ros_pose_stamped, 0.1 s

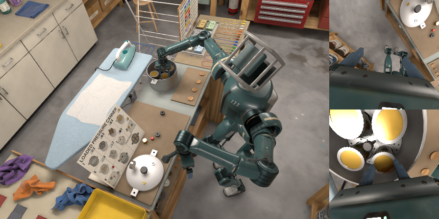R 366 -565 133, 0 0 -100, -96 26 0, 53. L 439 290 422, 0 -1 -100, 0 -100 1, 110. Base. Camera 527 724 1409, -5 -61 -79, -97 23 -11
right_pose: {position: {x: 0.3659, y: -0.5648, z: 0.1326}, orientation: {x: -0.606, y: 0.795, z: -0.002, w: 0.001}}
right_gripper: {position: 0.0527}
left_pose: {position: {x: 0.4388, y: 0.2905, z: 0.4223}, orientation: {x: 1.000, y: 0.000, z: -0.002, w: 0.003}}
left_gripper: {position: 0.1100}
base: {forward: 0.0000, left: 0.0000, turn_left: 0.000}

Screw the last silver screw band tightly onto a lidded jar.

right_pose: {position: {x: 0.3653, y: -0.5660, z: 0.1136}, orientation: {x: -0.474, y: 0.880, z: -0.002, w: 0.001}}
left_pose: {position: {x: 0.4401, y: 0.2883, z: 0.4224}, orientation: {x: 1.000, y: 0.000, z: -0.003, w: 0.002}}
